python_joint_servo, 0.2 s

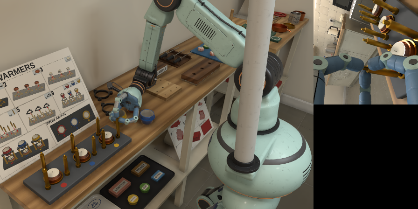R joints 0 49 115 75 80 17, 347 239 99, -22 95 -22, -8 -24 -97, 9, tips 0 -12 131, 11 5 132, -12 6 132. Torso joints 284. Base. Camera -229 873 737, 45 -70 -55, -81 -58 6
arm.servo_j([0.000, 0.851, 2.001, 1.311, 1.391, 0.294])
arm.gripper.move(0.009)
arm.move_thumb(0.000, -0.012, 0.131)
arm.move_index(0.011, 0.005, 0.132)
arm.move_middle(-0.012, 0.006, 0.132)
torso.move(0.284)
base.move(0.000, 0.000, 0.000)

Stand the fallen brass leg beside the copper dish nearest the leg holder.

arm.servo_j([-0.001, 0.871, 1.991, 1.313, 1.394, 0.291])
arm.gripper.move(0.000)
arm.move_thumb(0.000, -0.011, 0.130)
arm.move_index(0.006, 0.004, 0.128)
arm.move_middle(-0.007, 0.004, 0.129)
